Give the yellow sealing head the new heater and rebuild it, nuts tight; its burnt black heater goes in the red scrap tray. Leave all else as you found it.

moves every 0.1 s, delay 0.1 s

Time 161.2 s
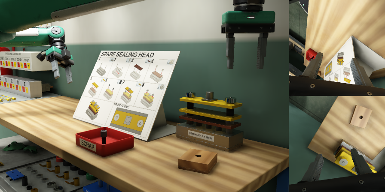C510 R560512425500600500400500504060e525467340 L421531539525579444550539577060e320490536

hold
hold
hold
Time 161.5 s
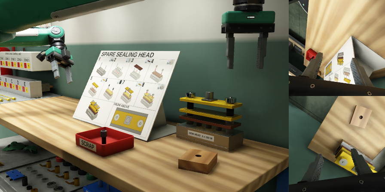C510 R560512425500600500400500504060e525467340 L421531539525579444550539577060e319490536

done
